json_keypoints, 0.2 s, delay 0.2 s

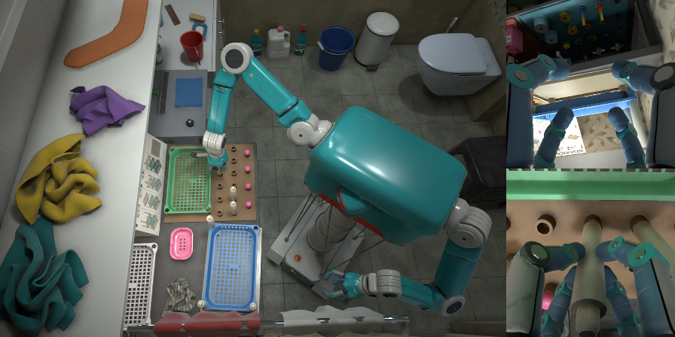R 211 -530 100, 0 0 -100, -99 12 0, 17, tips 0 -15 123, 15 0 123, 0 15 123, -15 0 122. L 353 79 125, 37 -53 -76, 46 82 -34, 50, tips 0 32 123, 32 0 123, 0 -32 123, -32 0 123. Base. Camera 601 -95 1316, -35 -24 -91, -59 81 1
{"right": {"points": [210.2, -529.8, 220.0, 228.9, -532.2, 100.1, 192.4, -528.0, 99.9], "thumb": [0.0, -15.2, 122.6], "index": [15.3, 0.0, 122.6], "middle": [0.0, 15.0, 122.8], "ring": [-15.0, 0.0, 122.4]}, "left": {"points": [308.7, 142.3, 216.2, 369.6, 107.7, 112.6, 337.3, 50.3, 136.5], "thumb": [0.0, 31.9, 123.3], "index": [31.9, 0.0, 123.4], "middle": [0.0, -31.6, 123.0], "ring": [-32.0, 0.0, 123.2]}, "base": [0.0, 0.0, 0.000]}

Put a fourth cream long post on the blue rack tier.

{"right": {"points": [219.9, -504.2, 287.7, 231.4, -505.9, 167.7, 209.5, -503.4, 167.6], "thumb": [0.0, -5.3, 117.6], "index": [0.2, 0.0, 114.7], "middle": [0.0, -0.9, 114.7], "ring": [-0.6, 0.0, 115.2]}, "left": {"points": [308.7, 142.5, 216.1, 369.7, 108.0, 112.5, 337.3, 50.3, 136.6], "thumb": [0.0, 31.7, 123.2], "index": [32.1, 0.0, 123.5], "middle": [0.0, -32.4, 122.9], "ring": [-31.5, 0.0, 123.2]}, "base": [0.1, 0.0, 0.000]}
